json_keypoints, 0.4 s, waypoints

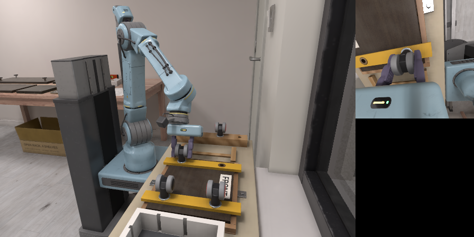R 321 -282 55, 1 -44 -90, -100 0 -1, 38. Camera 503 -884 388, -26 91 -33, 96 26 -4
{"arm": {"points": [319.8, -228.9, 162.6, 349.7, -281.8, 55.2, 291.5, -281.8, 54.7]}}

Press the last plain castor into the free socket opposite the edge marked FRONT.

{"arm": {"points": [322.3, -231.0, 146.4, 345.4, -281.5, 37.3, 296.8, -281.7, 38.0]}}
